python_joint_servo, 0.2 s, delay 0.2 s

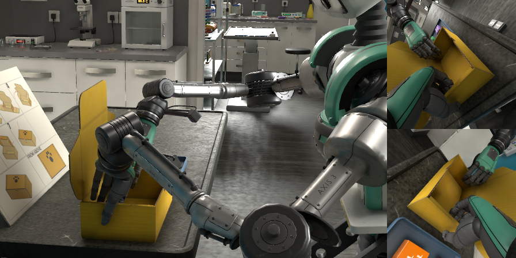R joints 67 47 -64 99 89 -60 -53, 526 -92 48, 29 1 -96, 0 100 1, 25, tips 15 26 125, 21 67 126, 4 66 126, -12 67 122, -27 68 110. L joints 46 39 -35 103 74 -76 -57, 521 120 52, 32 1 -95, -1 100 1, 25, tips 15 -27 125, 21 -67 126, 4 -66 126, -12 -67 121, -28 -69 109. Torso joints 260. Base. Camera 238 1121 484, 12 -96 -25, -99 -13 2
right.servo_j([1.178, 0.817, -1.123, 1.723, 1.548, -1.041, -0.926])
right.gripper.move(0.025)
right.move_thumb(0.015, 0.026, 0.125)
right.move_index(0.021, 0.067, 0.126)
right.move_middle(0.004, 0.066, 0.126)
right.move_ring(-0.012, 0.067, 0.122)
right.move_little(-0.027, 0.068, 0.110)
left.servo_j([0.795, 0.683, -0.603, 1.791, 1.285, -1.325, -0.997])
left.gripper.move(0.025)
left.move_thumb(0.015, -0.027, 0.125)
left.move_index(0.021, -0.067, 0.126)
left.move_middle(0.004, -0.066, 0.126)
left.move_ring(-0.012, -0.067, 0.121)
left.move_little(-0.028, -0.069, 0.109)
torso.move(0.260)
base.move(0.000, 0.000, 0.000)

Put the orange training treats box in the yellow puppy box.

right.servo_j([1.235, 0.853, -1.071, 1.766, 1.599, -1.125, -0.894])
right.gripper.move(0.033)
right.move_thumb(0.015, 0.022, 0.125)
right.move_index(0.021, 0.071, 0.126)
right.move_middle(0.004, 0.071, 0.126)
right.move_ring(-0.012, 0.072, 0.122)
right.move_little(-0.027, 0.075, 0.110)
left.servo_j([0.869, 0.690, -0.571, 1.813, 1.326, -1.410, -0.918])
left.gripper.move(0.042)
left.move_thumb(0.015, -0.019, 0.125)
left.move_index(0.021, -0.076, 0.126)
left.move_middle(0.004, -0.075, 0.126)
left.move_ring(-0.012, -0.076, 0.121)
left.move_little(-0.028, -0.078, 0.109)
